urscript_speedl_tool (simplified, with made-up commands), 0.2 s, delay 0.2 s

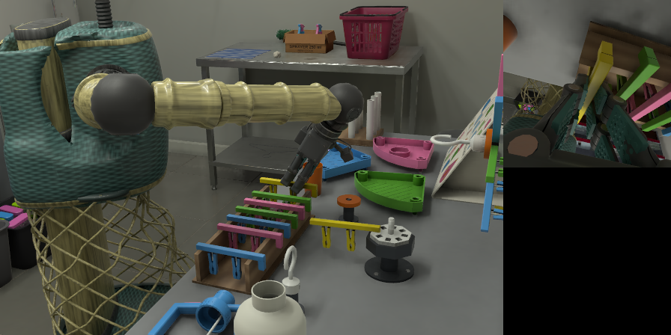R 77 523 1248, -47 86 21, -42 -1 -91, 10. Camera 615, -2 36 93, 100 5 0

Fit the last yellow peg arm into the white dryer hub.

speedl(in_tool([0.044, 0.043, -0.193, 0.50, 0.01, 0.83]), a=5)
rq_move(255)
